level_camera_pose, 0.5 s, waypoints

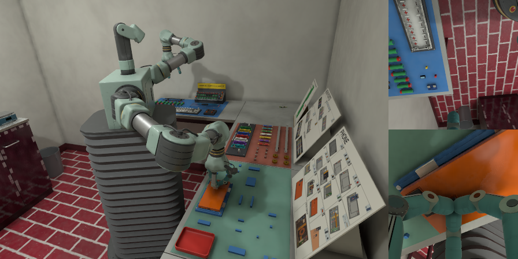R 58 615 787, 0 100 1, -99 0 -15, 0, tips 0 -7 133, 8 4 133, -6 4 134. L -191 327 1656, 0 100 0, 4 0 -100, 142, tips 0 82 147, 71 -41 147, -71 -41 147. Base. Camera 1450, -3 42 91, 100 6 0
R514654447500600501401500485000t500500500i500500500m500500500 L452582664500600500504500400142t500500500i500500500m500500500 B500500500

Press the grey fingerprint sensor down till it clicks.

R514656447500600500401500485000t500504497i495497497m505497496
